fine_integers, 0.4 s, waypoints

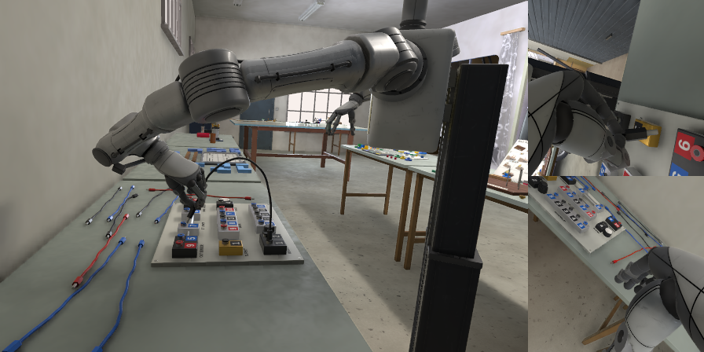R 308 -540 302, 0 0 -100, 71 71 0, 104, tips 9 -10 133, 25 112 135, 7 113 135, -11 113 131. L 499 329 146, -10 -48 -87, 99 -7 -8, 0, tips 18 -43 123, 19 -59 125, 7 -49 68, -11 -46 60. Base. Camera 17 1041 400, 38 -90 -20, -92 -40 5
30788,-53983,30202,-12003,-29014,2,10370,875,-1005,13305,2488,11230,13490,650,11271,13532,-1136,11315,13132,49864,32871,14576,20222,19247,-6025,0,1837,-4316,12295,1950,-5876,12475,694,-4865,6754,-1080,-4640,6024,0,0,0

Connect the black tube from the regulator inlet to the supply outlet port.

30832,-53976,30216,-12004,-29018,18,10370,877,-993,13308,2491,11222,13493,655,11266,13535,-1140,11305,13136,45417,29177,14996,15694,18765,-8590,0,2169,-6972,10827,2506,-3309,10701,695,-4867,6747,-1075,-4559,6075,1,6,0
